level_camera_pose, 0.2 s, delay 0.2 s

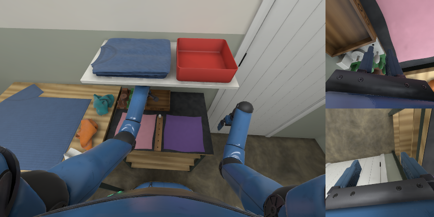R 421 772 392, 0 100 0, -100 0 5, 94. L -136 698 540, -16 98 13, -61 0 -80, 30. Head 3 54. Camera 794, 0 81 58, 100 0 0
R605693348500600500400500505094 L466675385484598513439500420030 E500500

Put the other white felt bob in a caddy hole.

L479675378488598515423500436030 E501500
